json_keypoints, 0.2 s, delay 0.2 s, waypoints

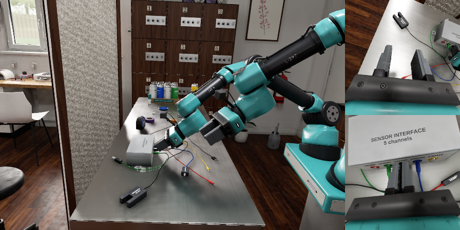R 800 119 48, 78 12 -62, 15 -99 0, 4. L 608 346 208, 77 25 -59, 33 -94 2, 40. Camera 639 1025 479, 11 -95 -30, -99 -13 4
{"right": {"points": [706.9, 104.6, 122.1, 798.3, 130.8, 48.0, 801.9, 107.4, 47.9]}, "left": {"points": [516.4, 316.0, 278.9, 618.1, 318.3, 208.7, 598.6, 374.7, 207.6]}}

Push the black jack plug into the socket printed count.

{"right": {"points": [707.1, 105.3, 121.7, 797.6, 136.3, 47.1, 802.7, 101.7, 47.1]}, "left": {"points": [516.3, 315.7, 278.7, 618.0, 317.5, 208.5, 598.8, 373.9, 207.5]}}
